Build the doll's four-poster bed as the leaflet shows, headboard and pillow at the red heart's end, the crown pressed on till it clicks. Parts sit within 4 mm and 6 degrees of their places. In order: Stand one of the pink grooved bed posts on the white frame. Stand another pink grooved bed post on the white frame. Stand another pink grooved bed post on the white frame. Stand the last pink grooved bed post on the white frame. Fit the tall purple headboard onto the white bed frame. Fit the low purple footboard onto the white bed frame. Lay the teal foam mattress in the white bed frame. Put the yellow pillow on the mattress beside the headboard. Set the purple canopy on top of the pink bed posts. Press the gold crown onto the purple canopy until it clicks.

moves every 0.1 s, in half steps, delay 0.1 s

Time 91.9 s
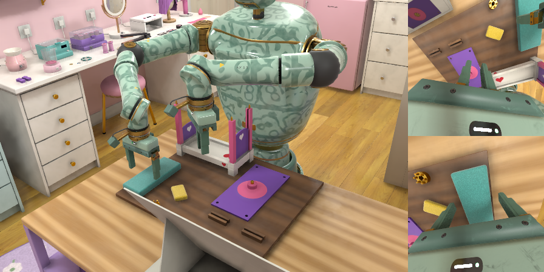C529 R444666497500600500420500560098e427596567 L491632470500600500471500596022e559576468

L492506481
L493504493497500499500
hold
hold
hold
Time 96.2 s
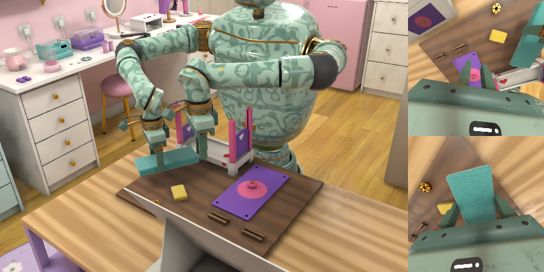C529 R455661502500600499467501594077e425595569 L491632466500600499473501596022e559578468

R526500514502538499500e508506490
R525500512502538499500
R523500513500538500500
R525500515500538500500
R525500515499538498500
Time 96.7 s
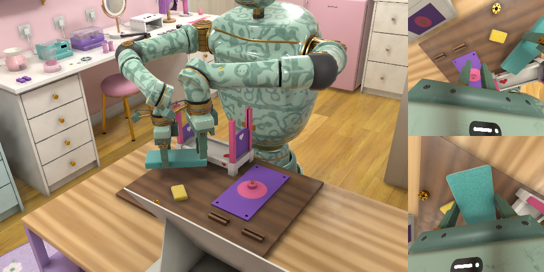C529 R462660506500600500502500600077e425597570 L491632466500600499473501596022e559578468

R526500514501538497500
R525500512502538499500
R525500512500538500500
R525500515500538500500
R525500515499536498500
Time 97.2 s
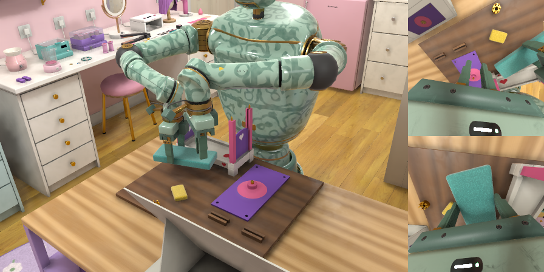C529 R470659509500600500536500593077e425598570 L491632466500600499473501596022e559578468

R522502512501534497500
R517502510502530499500
R512500507500520500500
R508502504500512500500
hold
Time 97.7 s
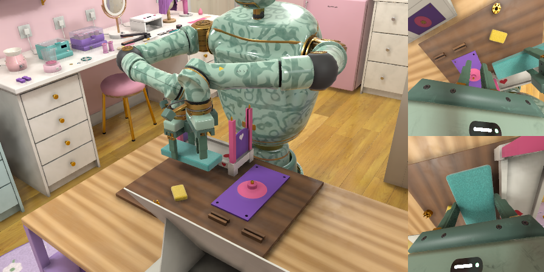C529 R475659512500600500559500581077e426600569 L491632466500600499473501596022e559578468

hold
hold
R499504506
R503504512
R514506524
R523508538
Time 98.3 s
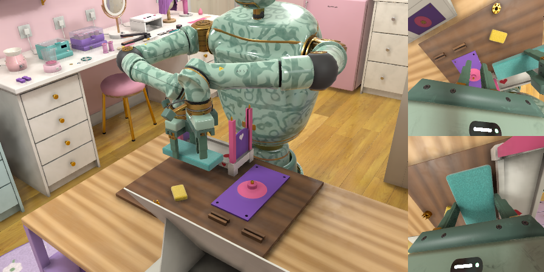C529 R476659514500600500560500580077e425601570 L491632466500600499473501596022e559578468

R532510548503502501500
R539510554e512514485
R540508555502500499500
R540508555
R536508550
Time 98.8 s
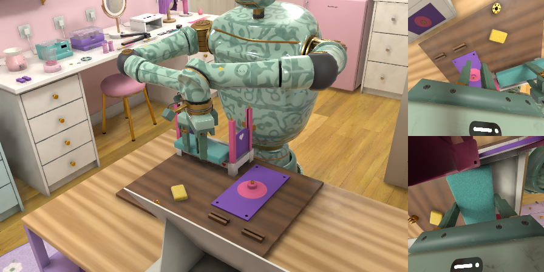C529 R485660526499600501560500580077e425604571 L491632466500600499473501596022e559578468

R531508542
R521506531
R512506521
hold
hold
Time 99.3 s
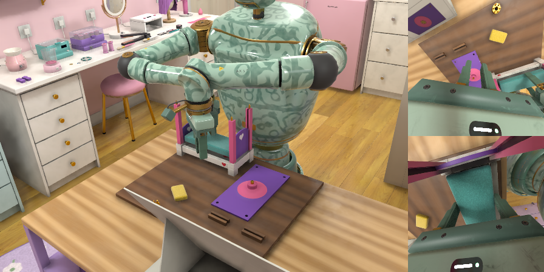C529 R493662536500600501560500580077e425606571 L491632466500600499473501596022e559578468

hold
hold
R497504499
R497508499497500499500
R497512499
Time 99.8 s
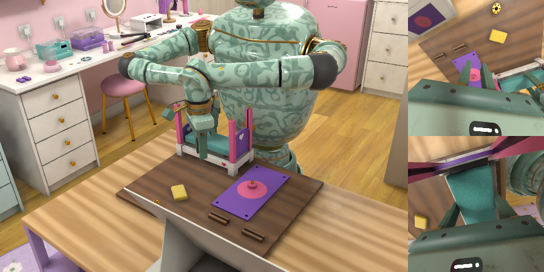C529 R493662537500600501560499580077e425606571 L491632466500600499473501596022e559578468

R496514498
R496514498499500498500
R497516499
R496516501
R496514501
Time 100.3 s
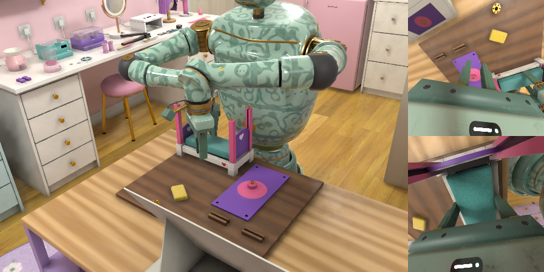C529 R493665536500600500560500580077e425608572 L491632466500600499473501596022e559578468

R497514499
R497514499
R497514499
R497514499
R497502499
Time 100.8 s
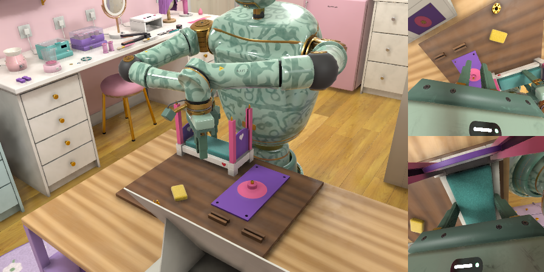C529 R493667536500600500560500580077e426609572 L491632466500600499473501596022e559578468

hold
hold
hold
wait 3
R497504499500500500515
R497500499
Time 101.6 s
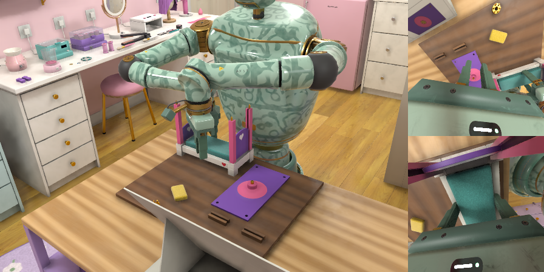C529 R493667536500600500560500580077e425609572 L491632466500600499473501596022e559578468

R496492498
R494472494499498498500
R489452488499494498500
R476444465500482500500
R464446443501472502500
